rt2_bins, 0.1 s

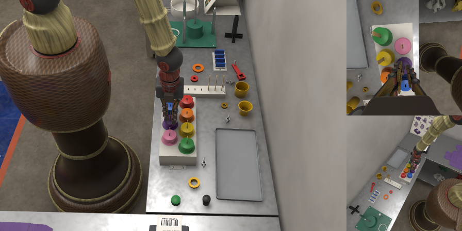R 448 -197 119, 0 0 -100, -100 3 0, 13. Camera 474 -974 1093, -1 62 -78, 100 1 0

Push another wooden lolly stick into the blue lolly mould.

0 128 128 133 128 128 128 230
